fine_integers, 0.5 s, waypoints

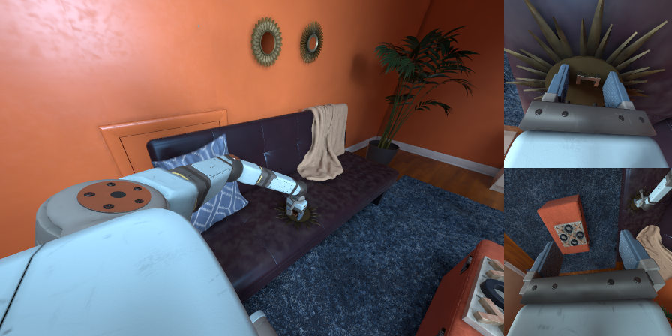R 432 23 1288, 0 0 -100, 0 100 0, 94. L 681 491 416, -1 0 -100, -21 98 0, 57. Camera 118 75 1106, 48 71 -52, 83 -56 0
43229,2271,128810,17,31411,5,9400,68077,49076,41578,3253,-31198,-37,5700

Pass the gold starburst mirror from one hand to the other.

43213,2266,128818,15,31412,7,9400,68128,49126,41564,3253,-31216,-46,1561
